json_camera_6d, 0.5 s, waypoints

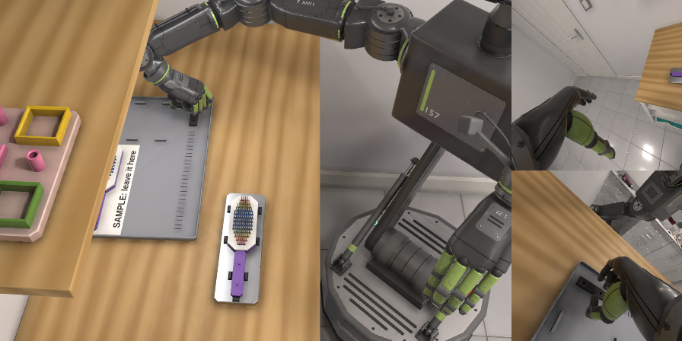R -163 -154 1468, 1 62 79, 100 3 -4, 18, tips 17 24 106, 17 69 108, 6 44 74, -10 40 66, -21 39 59. L 286 139 820, 1 61 79, 70 -57 43, 96, tips 15 12 123, 21 -106 124, 4 -106 125, -13 -107 122, -28 -104 102. Base. Camera 1087, -1 -61 -79
{"right": {"position": [-0.163, -0.154, 1.468], "rotation": [0.046, -0.787, 0.615, 0.999, 0.031, -0.035], "gripper": 0.018, "thumb": [0.017, 0.024, 0.106], "index": [0.017, 0.069, 0.108], "middle": [0.006, 0.044, 0.074], "ring": [-0.010, 0.040, 0.066], "little": [-0.021, 0.039, 0.059]}, "left": {"position": [0.286, 0.139, 0.820], "rotation": [-0.712, -0.549, 0.438, 0.702, -0.568, 0.429], "gripper": 0.096, "thumb": [0.015, 0.012, 0.123], "index": [0.021, -0.106, 0.124], "middle": [0.004, -0.106, 0.125], "ring": [-0.013, -0.107, 0.122], "little": [-0.028, -0.104, 0.102]}, "base": [0.000, 0.000, 0.000]}

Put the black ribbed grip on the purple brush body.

{"right": {"position": [-0.160, -0.135, 1.490], "rotation": [0.055, -0.787, 0.614, 0.998, 0.040, -0.039], "gripper": 0.018, "thumb": [0.016, 0.023, 0.106], "index": [0.017, 0.069, 0.108], "middle": [0.006, 0.043, 0.074], "ring": [-0.010, 0.041, 0.066], "little": [-0.021, 0.039, 0.060]}, "left": {"position": [0.286, 0.139, 0.820], "rotation": [-0.712, -0.549, 0.437, 0.702, -0.569, 0.429], "gripper": 0.096, "thumb": [0.015, 0.012, 0.123], "index": [0.021, -0.106, 0.124], "middle": [0.004, -0.106, 0.125], "ring": [-0.013, -0.107, 0.122], "little": [-0.028, -0.104, 0.102]}, "base": [0.000, 0.000, 0.000]}
